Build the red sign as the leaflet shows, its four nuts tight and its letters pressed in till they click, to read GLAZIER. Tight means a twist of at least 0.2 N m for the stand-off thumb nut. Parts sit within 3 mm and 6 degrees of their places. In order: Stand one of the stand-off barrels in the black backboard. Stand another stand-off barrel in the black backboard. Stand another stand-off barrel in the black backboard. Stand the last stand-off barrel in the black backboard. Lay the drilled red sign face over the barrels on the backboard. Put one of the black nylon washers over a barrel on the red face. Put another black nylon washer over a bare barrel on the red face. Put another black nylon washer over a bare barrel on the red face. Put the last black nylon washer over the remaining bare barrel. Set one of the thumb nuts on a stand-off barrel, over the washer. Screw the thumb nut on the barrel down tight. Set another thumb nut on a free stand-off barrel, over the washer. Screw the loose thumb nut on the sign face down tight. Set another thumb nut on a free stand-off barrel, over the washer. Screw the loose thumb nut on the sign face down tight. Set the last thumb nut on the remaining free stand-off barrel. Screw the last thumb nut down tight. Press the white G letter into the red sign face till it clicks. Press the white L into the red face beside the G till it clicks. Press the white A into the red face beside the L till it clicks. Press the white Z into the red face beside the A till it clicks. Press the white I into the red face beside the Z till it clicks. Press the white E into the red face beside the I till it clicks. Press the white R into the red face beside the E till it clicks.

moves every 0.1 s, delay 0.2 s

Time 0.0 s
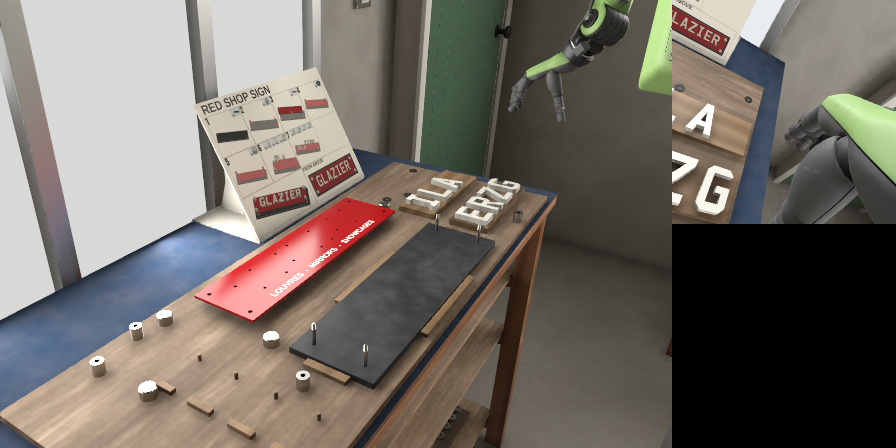C527 R614593569500600500431500572096t515488623i521606624m504606625r487607622e658478568

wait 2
Ri501500500r500489501
Ri502500500m501500500r500458494
Ri502500500m502500500r502437467
Rr503450448
Rr502478458
Rr501496479
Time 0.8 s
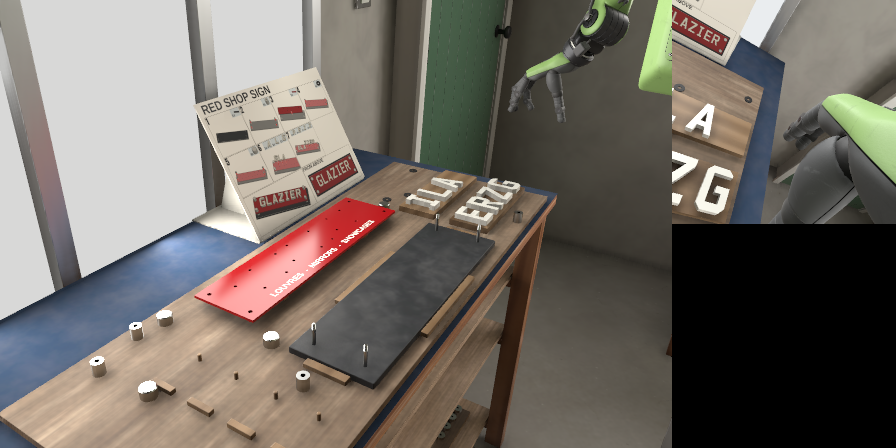C527 R614593569500600500431500572096t515488623i523605624m505606625r488550602e658478568

Rr500499493
Rt500501500i501498501m500499500r500500495
R505499502501501501500t500509501i500488501m500491500
R513497506502503503500t500511501i500486501m500488500r500501498
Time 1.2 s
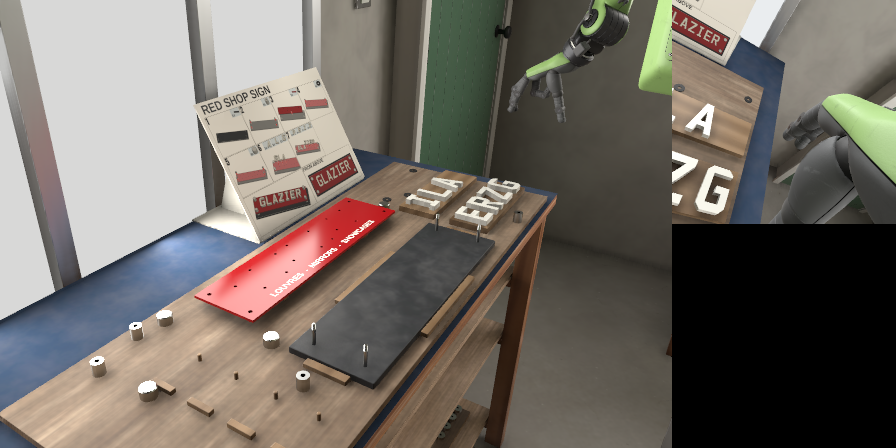C527 R614593569500600500431500572096t515488623i523606624m506606625r490539569e658478568

R518497508502504505500t500515501i500489500m500488500
R520498508502504505500t500513500i500490499m500488500
R518498508503504505500t500513500i500489500m500488500
R515499507504504505500t500514500i500488500m501488500
